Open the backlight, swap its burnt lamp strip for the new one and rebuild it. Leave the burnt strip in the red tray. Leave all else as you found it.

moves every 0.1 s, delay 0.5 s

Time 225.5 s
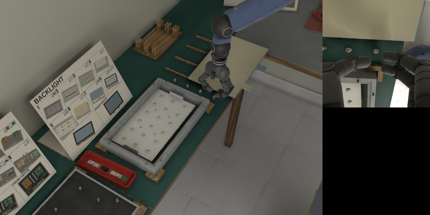C547 R563816561500600500585500447021t500478659i515521660m485521660e657677579

R500498498
hold
hold
R501504499
R501510499
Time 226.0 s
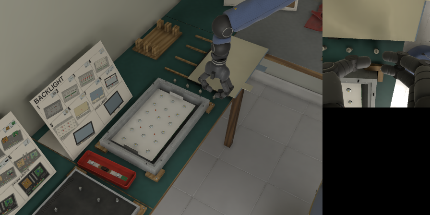C547 R563816561500600500585500447021t500478659i515521660m485521660e656677579

R501515499
R500516500
R500513500500500500500
R500509499
R501504499
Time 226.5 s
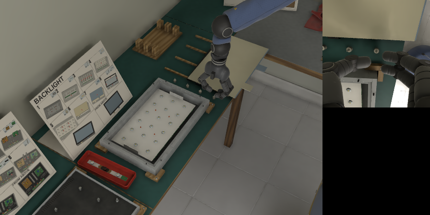C547 R563817561500600500585500447021t500478659i515521660m485521660e656678579

R500500499
hold
hold
Rt500506500i500496500m500495500
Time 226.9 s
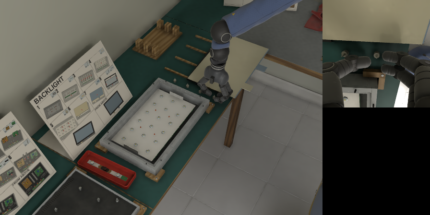C547 R563824561500600500585500447021t500478659i515521660m485521660e654681579

Ri500495500
Rt500506500i500495500m500495500
Rt500504500i500495500m500494500
Ri500495500m500494500
Rt500503499i500495500m500494499
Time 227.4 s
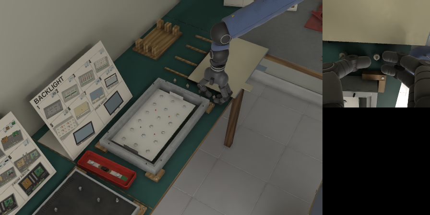C547 R563825561500600500585500447021t500478659i515521660m485521660e654682579

Rt500504499i500495500m500494499
Rt500500499i500500499m500499499
Rt500502498i500497498m500499499
Rt500504496i500495496m500498498
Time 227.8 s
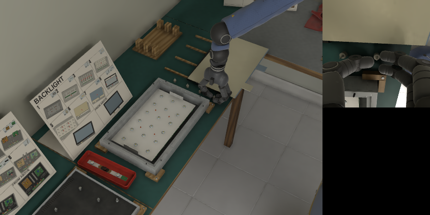C547 R563825561500600500585500447009t500484659i515516660m485516661e654682579

Rt500506496i500494497m500496498
hold
Rt500506497i500492496m500497499
R501496498
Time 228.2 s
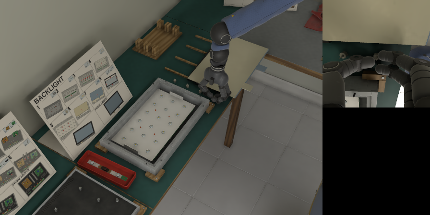C547 R563825561500600500585500447002t500486659i515513661m485509660e654682579

R501493498i500491496
R500486499t500506497m500499500
R499478499
R496468496500503499500i500490495e501485500
